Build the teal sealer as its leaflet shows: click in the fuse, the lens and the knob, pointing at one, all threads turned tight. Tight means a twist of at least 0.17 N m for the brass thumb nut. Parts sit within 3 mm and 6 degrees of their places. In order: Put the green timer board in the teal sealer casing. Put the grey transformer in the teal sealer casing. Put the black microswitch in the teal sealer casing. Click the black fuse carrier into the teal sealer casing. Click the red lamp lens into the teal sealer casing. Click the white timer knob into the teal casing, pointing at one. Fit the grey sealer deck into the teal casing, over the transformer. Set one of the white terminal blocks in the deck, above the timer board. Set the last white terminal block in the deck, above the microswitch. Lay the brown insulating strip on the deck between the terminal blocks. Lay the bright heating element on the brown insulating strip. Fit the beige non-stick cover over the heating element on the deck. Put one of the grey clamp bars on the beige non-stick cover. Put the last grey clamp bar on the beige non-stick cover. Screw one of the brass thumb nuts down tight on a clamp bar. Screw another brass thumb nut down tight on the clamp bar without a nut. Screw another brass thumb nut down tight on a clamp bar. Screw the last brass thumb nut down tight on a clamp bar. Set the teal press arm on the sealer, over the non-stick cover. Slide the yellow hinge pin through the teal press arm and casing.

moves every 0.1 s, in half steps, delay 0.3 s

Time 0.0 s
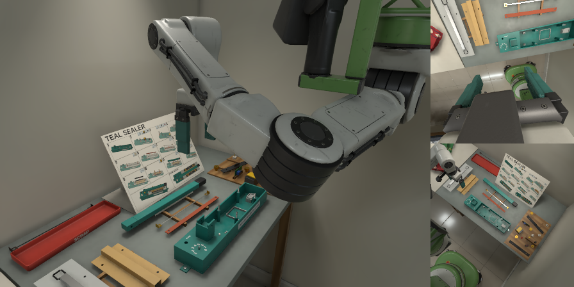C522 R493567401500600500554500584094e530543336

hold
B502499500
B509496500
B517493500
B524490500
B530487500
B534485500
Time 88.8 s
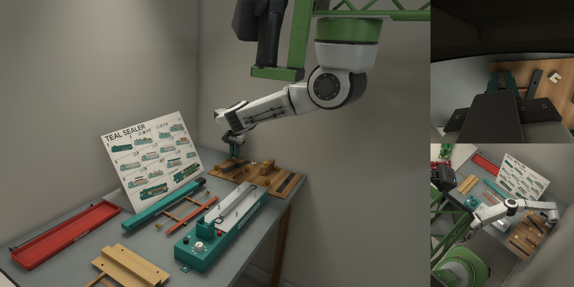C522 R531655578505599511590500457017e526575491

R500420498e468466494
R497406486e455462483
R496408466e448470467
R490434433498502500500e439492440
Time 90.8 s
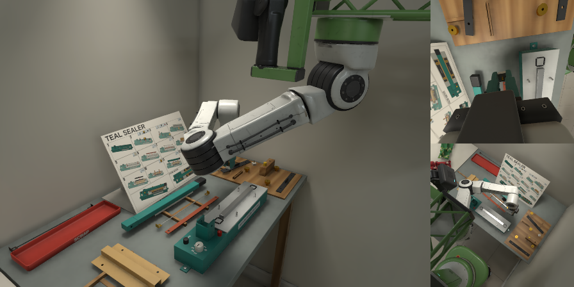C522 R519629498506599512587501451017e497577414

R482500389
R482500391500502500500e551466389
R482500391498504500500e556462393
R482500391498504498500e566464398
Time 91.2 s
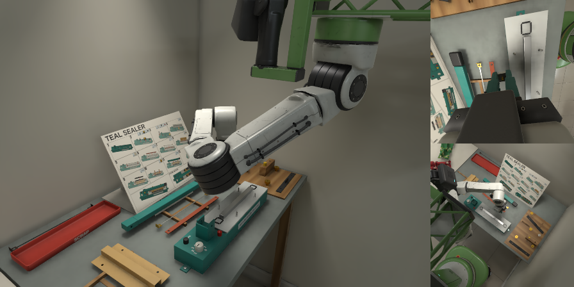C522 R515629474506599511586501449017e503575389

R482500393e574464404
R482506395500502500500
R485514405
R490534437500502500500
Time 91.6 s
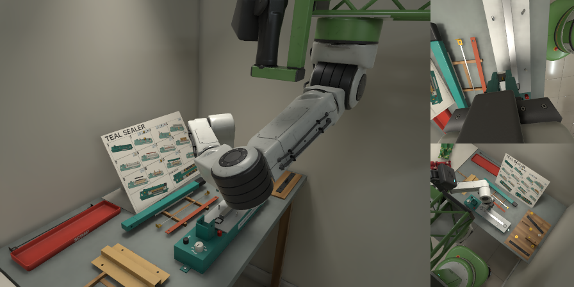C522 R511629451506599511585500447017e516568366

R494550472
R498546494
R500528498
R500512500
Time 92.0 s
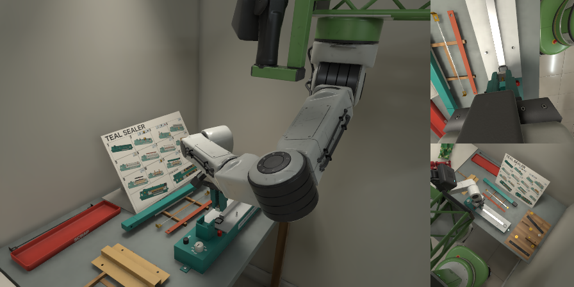C522 R509635435507599511584500446017e531563351

hold
hold
hold
hold
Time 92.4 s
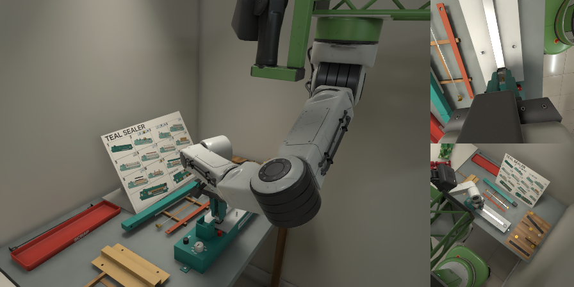C522 R509640434507599511584500446017e533566352

R500504500
R500508500
R500510500
R500508500
R500508500
R500508500
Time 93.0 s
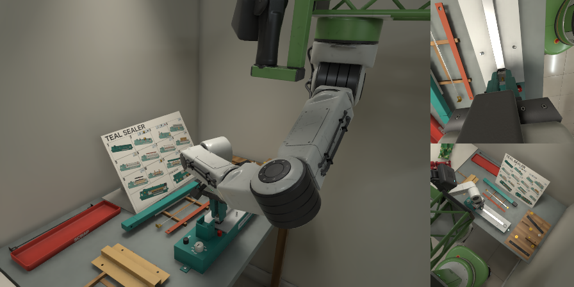C522 R509641434507599511584500446017e533566352

hold
hold
R500500500500500500510
R500500500500500500509
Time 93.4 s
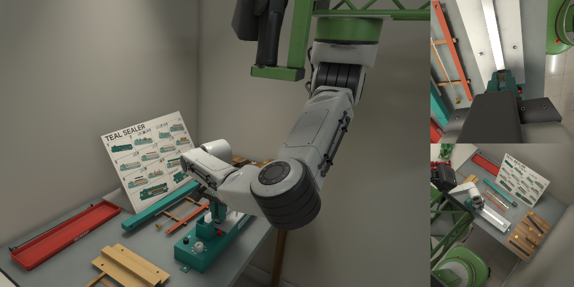C522 R509643434507599511584500446017e533567352

hold
hold
hold
hold
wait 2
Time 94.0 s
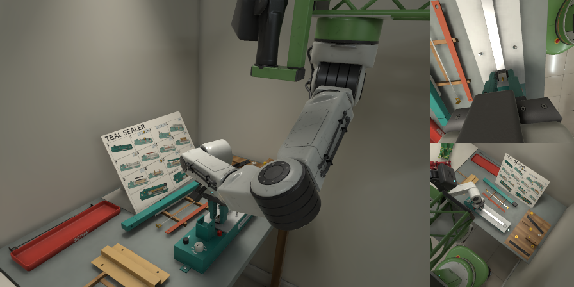C522 R509643434507599511584500446026e533567352

R500488500
R500472500
R502446502
R505430510500498500503
R516444543500492500500
R528470578500486500500
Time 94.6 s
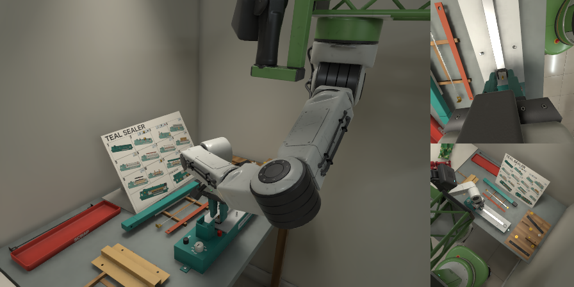C522 R509640434507599511584500446026e533566352

R536488598500482500500
R538496602500480500500
R536500602500478500500
R538500602500480500500
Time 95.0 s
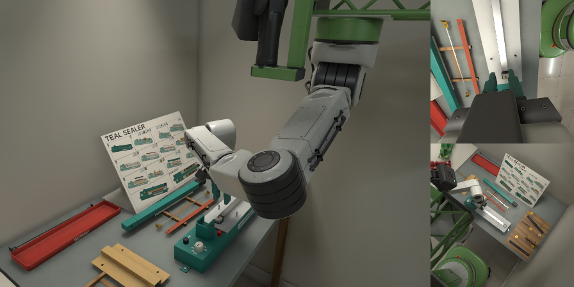C522 R512629443506599511587500451029e526565356

R538498602500480500500
R538500602500480500500
R536500600500480500500
R536500600500480500500
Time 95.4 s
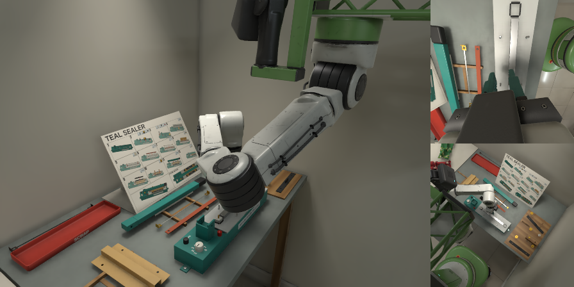C522 R519629465504599512594500465029e512575375

R538500602500480500500
R538500602502480500500
R538500602502480500500
R536500600502480500500e501512618
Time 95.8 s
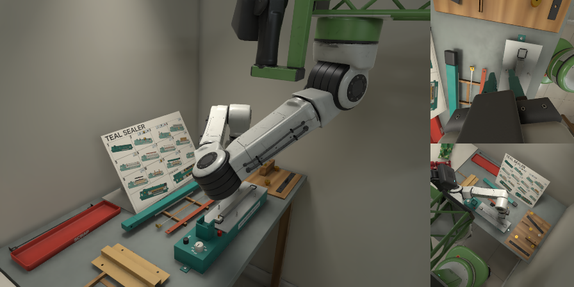C522 R527629486503599511598500479029e505585401

R536500600500480502500
R536498602500480500500
R538498602502480500500
R536500600502480500500
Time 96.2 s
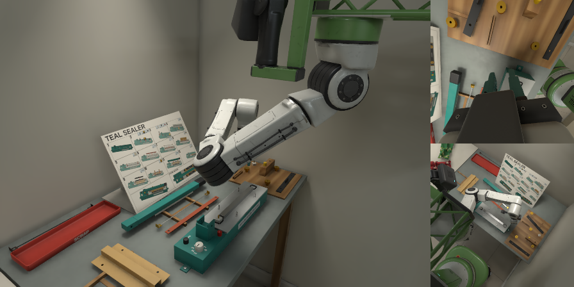C522 R535629508501599512600500494029e504590427

R536500602502480502500
R536498602502480502500e530480600
R534498602502480500500e532474596
R532502600502480500500e539476588
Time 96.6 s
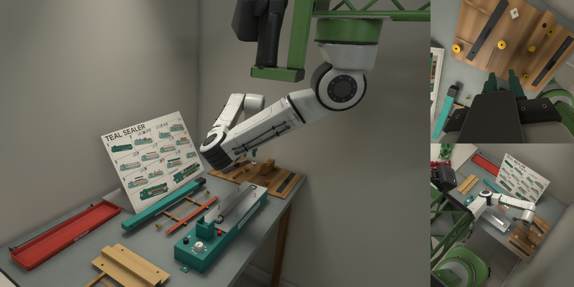C522 R543629530499599511600500509029e508590451

R529520590502482500500e544484575
R526538574502486500500
R512552543
R503556516
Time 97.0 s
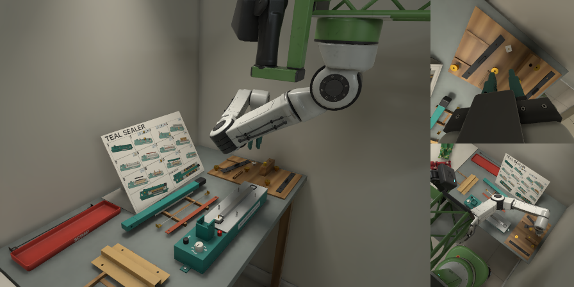C522 R550629551497599511597500524029e516586472

R496544502
R498528500502500500500
R498512500
R498504500
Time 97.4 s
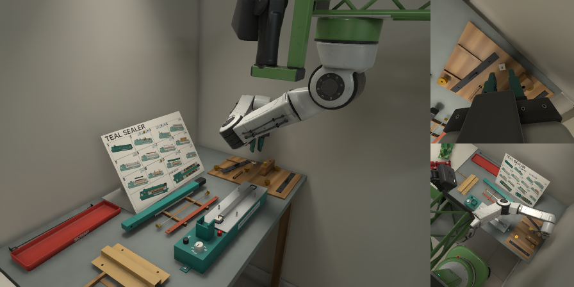C522 R554639561497599511595500530029e523587479

hold
hold
hold
R500508500
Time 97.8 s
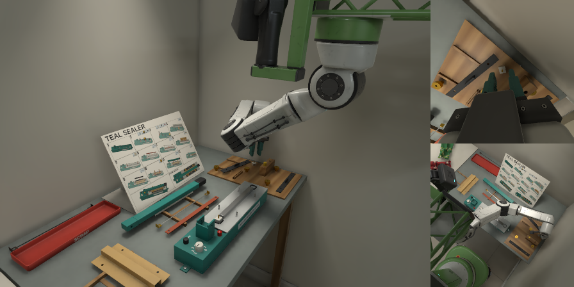C522 R554643561497599511595500530029e524588478

R500518500
R500528498
R498534498
R500536498
R500532500
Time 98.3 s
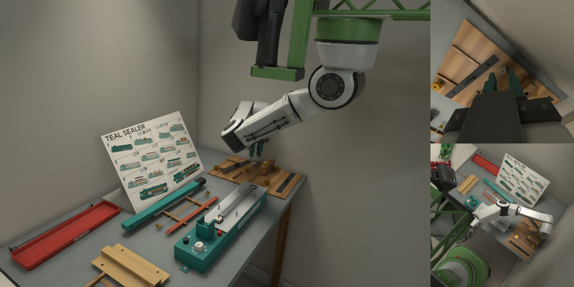C522 R554645561497599511595500530029e524589478

R500524500
R500516500500500500471
R500508500
hold
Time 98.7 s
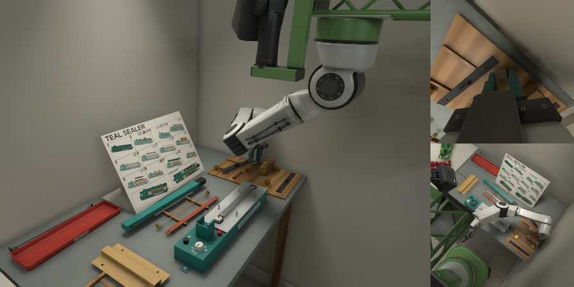C522 R554653561497599511595500530029e526592477

hold
hold
hold
hold
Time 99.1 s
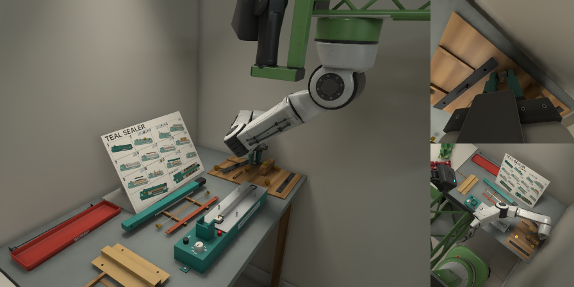C522 R554655561497599511595500530021e527592477

hold
R500488500e492492502
R500472498e488488503
R500446500e484482505
R500424498e482476507
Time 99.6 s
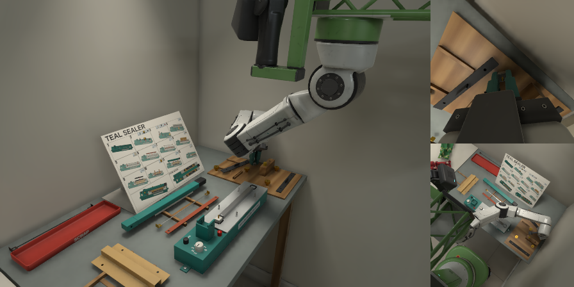C522 R554655561497599511595500530017e527592477

R497410482500506500500e470474496
R494412462500514500500e463478482
R490440431500522500500e457496453
R485472407498530500500e456510427
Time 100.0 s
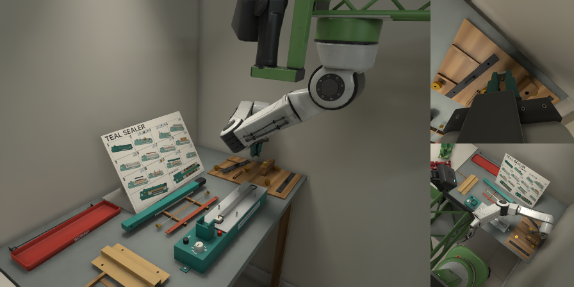C522 R554642561497599512596500529017e523589478

R484494393498536500500e459520411
R484498393498538500500e463518406
R484502391498538500500e466514402
R484502391498538500500e468506400
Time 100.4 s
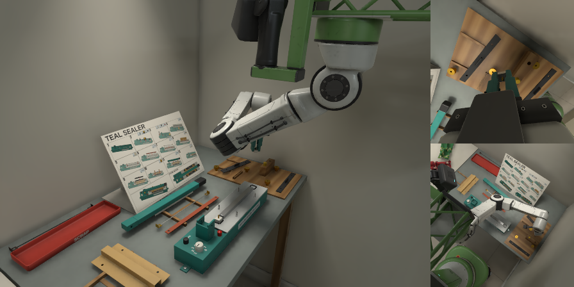C522 R551631545499599513599500512017e515587468

R484502391498538500500
R484500391498536500500
R484500391498536500500
R484502391498538500500
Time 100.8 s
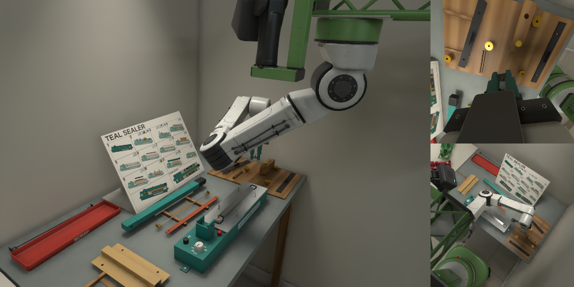C522 R548631522502599513599500484017e507590447

R484504393498536500500
R486508403498532500500
R490528433498524500500
R496544466
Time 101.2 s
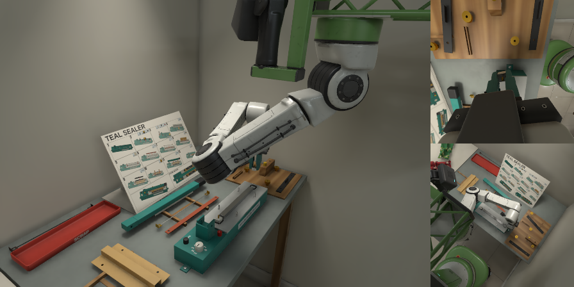C522 R545631499504599512591501459017e503589424

R499540488500504498500
R500526498
R500514500
hold
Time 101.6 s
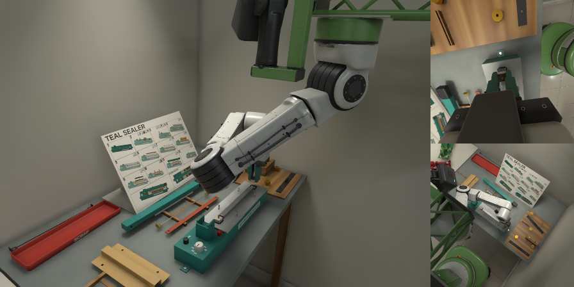C522 R543638487506599510585500447017e503586408

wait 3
R498502500
R498506500498500502500
R498510498
R500510500
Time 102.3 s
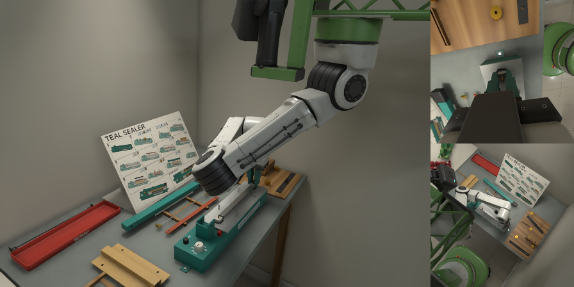C522 R543640487507599511584500446017e504587406

R500508500
R500506500
R500504500
hold
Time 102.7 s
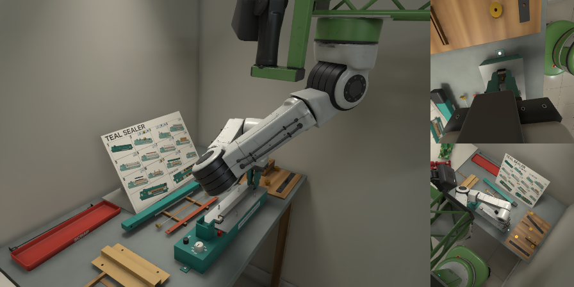C522 R543642487506599510584500446017e505587406

hold
R500500500500500500510
R500500500500500500509
hold
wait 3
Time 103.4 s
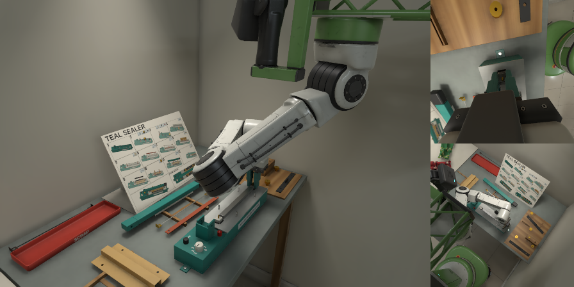C522 R543643487506599510584500446017e505587406

hold
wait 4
R500488500
R500470498
R498444498
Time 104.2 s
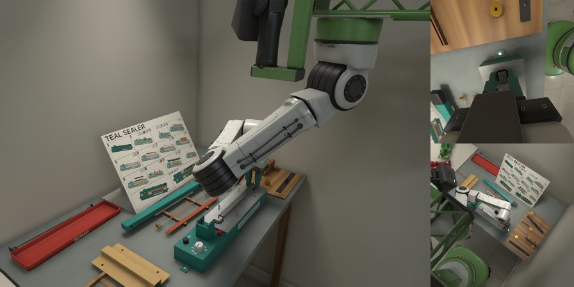C522 R543643487506599510584500446026e505587406

R490428493
R459444474498502502500
R427472452
R409490441496502502500
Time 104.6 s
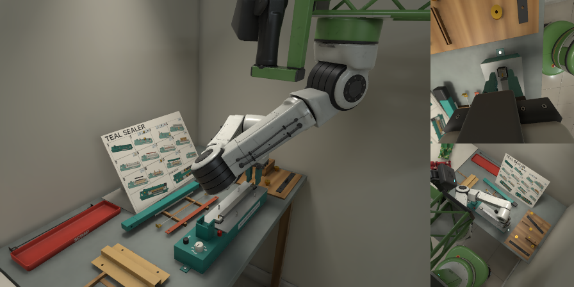C522 R542637487506599510584500446026e503585407

R408498437496504502500
R407500439496504502500
R405500438496502504500
R405498438496502504500
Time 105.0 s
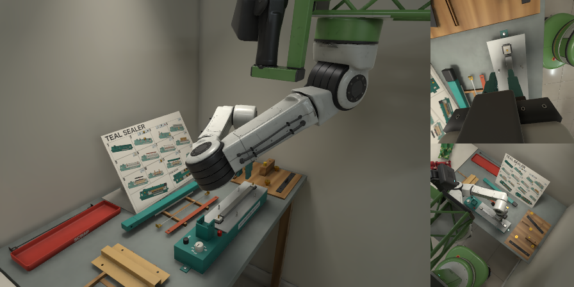C522 R529629478505600508584500445026e501576395

R405500438496504504500
R406500436496504504500e515460453
R407500439496502504500e512462461
R407498439496502504500
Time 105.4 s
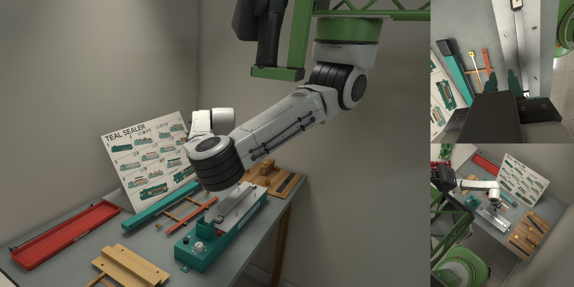C522 R510629465503600505582500443026e505567380

R409504441496502502500
R421526447496502502500
R440552460498502504500
R467564478
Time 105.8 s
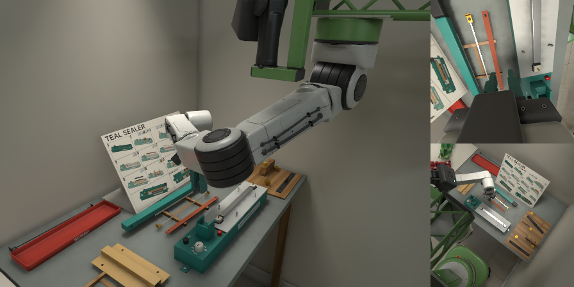C522 R490629452501600502581500441026e508560371

R488564493
R500548500
R502528502
R500512500
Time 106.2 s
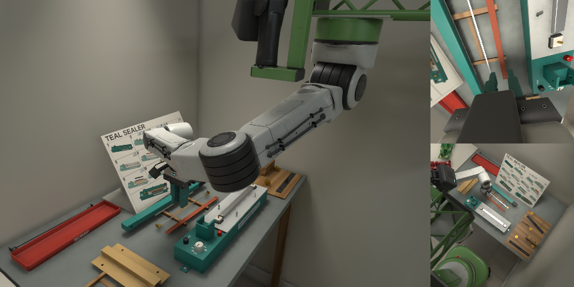C522 R477638443500600500580500440026e510562369

hold
hold
hold
hold
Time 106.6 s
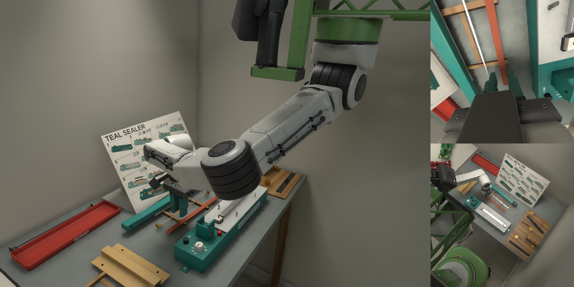C522 R477645443500600500580500440026e511566370

R507502510
R517504521
R532508540e487508523
R543512553e482512531
R545516557
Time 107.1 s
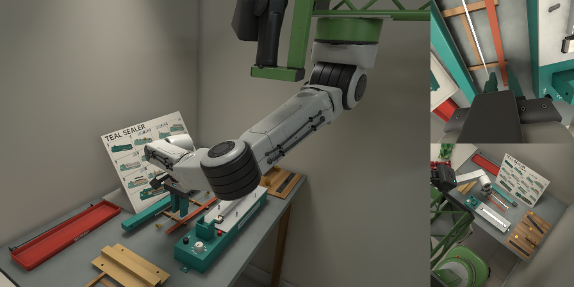C522 R478646444500600500580500440026e511566371

R537518548
R524524531
R513532515
R504530504
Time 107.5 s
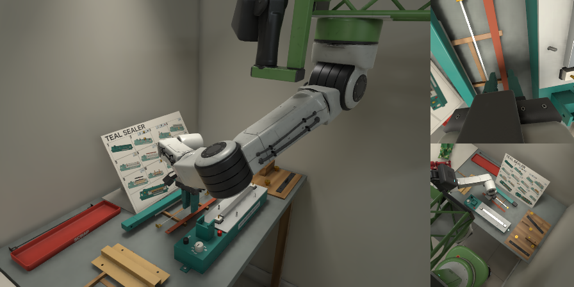C522 R486649455500600500580500440026e508569376

R502522500500500500474
R500510500
hold
hold
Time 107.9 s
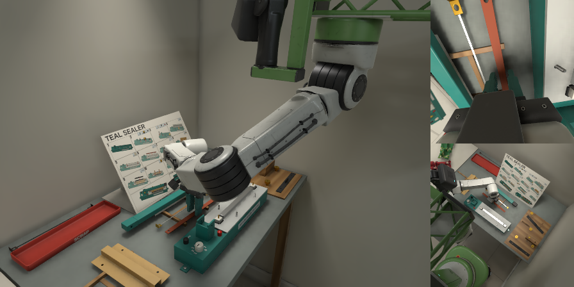C522 R488655458500600500580500440026e508574380

hold
R500500500
hold
hold
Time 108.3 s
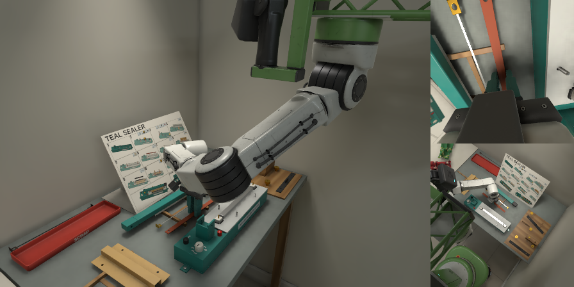C522 R488656458500600500580500440016e508574381

hold
R500488500
R500472500
R500448500
R504426500
R512410501
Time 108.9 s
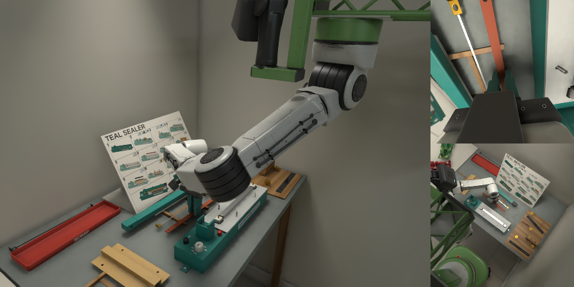C522 R488654458499600500580500440015e508574380

R526408502500498498500
R556430503
R584456505500496498500e498486496
R602480506498494500500e502506498
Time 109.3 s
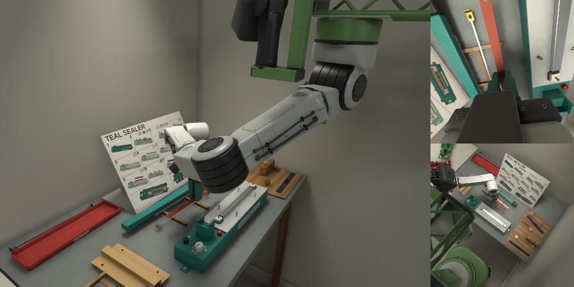C522 R490638458499600500580501440015e506567378

R606494506500494500500e506520506
R604500508500494498500
R596504506500494498500
R568520504
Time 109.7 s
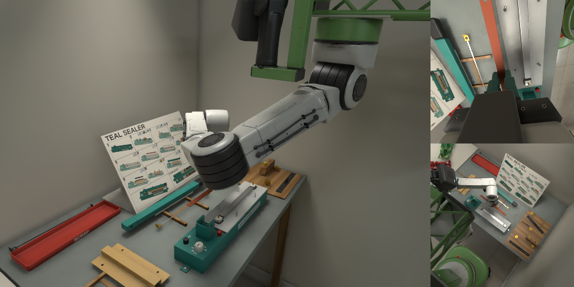C522 R508630459499600500582501443015e506564376

R540534502
R518534501
R504524500
R500512500
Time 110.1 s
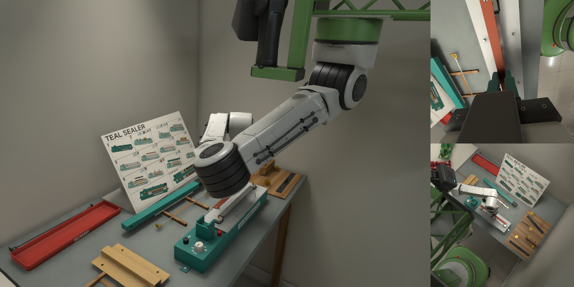C522 R525633460500600500584500446015e507571379

hold
hold
hold
hold
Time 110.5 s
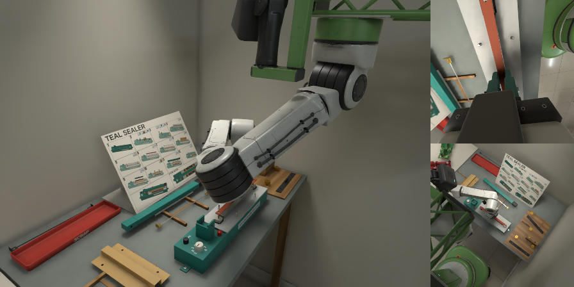C522 R526637460500600500584500446015e508574379

R498504500
R498508500
R500510500
R500508500
R500508500
R500508500
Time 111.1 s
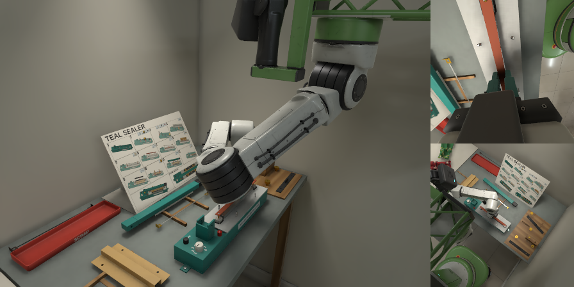C522 R526638460500600500584500446015e509574379

hold
hold
hold
R500504500
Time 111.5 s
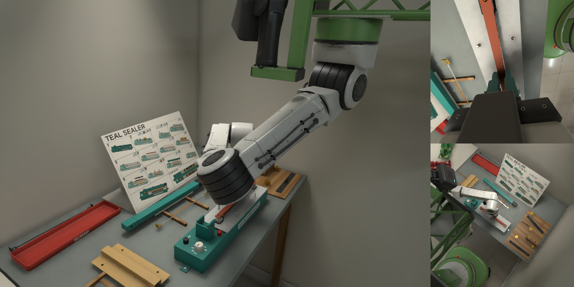C522 R526640461500600500584500446015e509575379

R500508500
R500508500
R500506500
R500504500500498500500
hold
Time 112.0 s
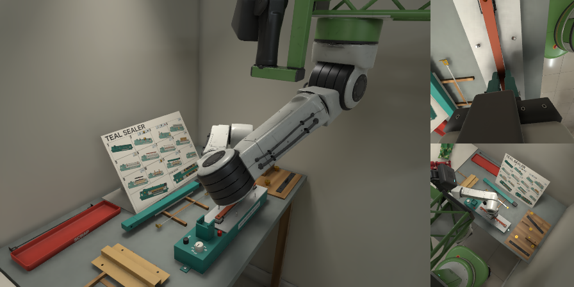C522 R526641460500600500584500446015e509575379

hold
R500500500500500500510
R500500500500500500509
hold
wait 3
